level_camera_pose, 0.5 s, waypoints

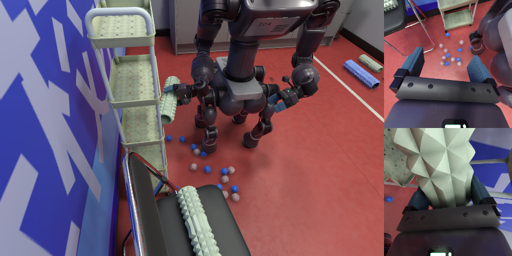R -92 725 904, -94 34 -4, -34 -94 1, 84. L 427 695 831, -82 55 -14, 5 32 95, 94. Camera 1349, 2 73 69, 100 -3 0
R477681476406534496466406501084 L607674458418555486505532595094

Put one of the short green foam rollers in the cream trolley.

R455678446420559500441420507074
